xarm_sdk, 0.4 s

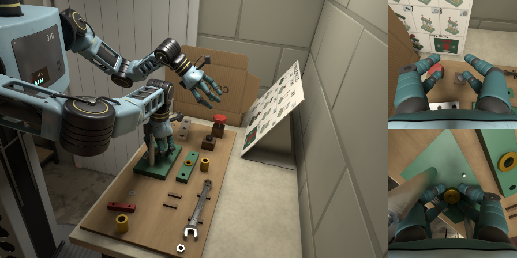R 420 47 895, 0 0 -100, 70 -71 0, 21, tips 18 -19 129, 19 17 129, -19 17 129, -19 -17 129. L 582 193 1044, 76 -7 -64, -9 -100 0, 42, tips 19 29 131, 19 -29 131, -19 -29 131, -19 29 131. Base. Camera 563 -669 1443, -4 85 -52, 99 9 7
right.set_servo_cartesian([420.1, 46.8, 895.4, -179.9, 0.0, 44.5])
right.set_gripper_position(157)
right.move_thumb(18.5, -19.4, 129.3)
right.move_index(18.6, 17.4, 129.2)
right.move_middle(-18.6, 17.3, 129.1)
right.move_ring(-18.6, -17.0, 129.2)
left.set_servo_cartesian([581.7, 192.7, 1043.7, 179.6, -50.0, -4.7])
left.set_gripper_position(320)
left.move_thumb(18.6, 29.1, 131.2)
left.move_index(18.6, -29.2, 131.0)
left.move_middle(-18.6, -29.2, 131.0)
left.move_ring(-18.6, 28.7, 131.0)
base.move(0.0, 0.0, 0.0)

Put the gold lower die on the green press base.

right.set_servo_cartesian([419.7, 46.5, 913.3, -179.9, 0.0, 44.5])
right.set_gripper_position(239)
right.move_thumb(18.6, -24.1, 131.7)
right.move_index(18.6, 25.5, 131.9)
right.move_middle(-18.6, 25.8, 131.9)
right.move_ring(-18.6, -26.2, 131.6)
left.set_servo_cartesian([581.7, 192.7, 1043.8, 179.7, -50.0, -4.8])
left.set_gripper_position(322)
left.move_thumb(18.6, 28.7, 131.3)
left.move_index(18.6, -28.6, 131.4)
left.move_middle(-18.6, -28.6, 131.4)
left.move_ring(-18.6, 29.6, 131.4)
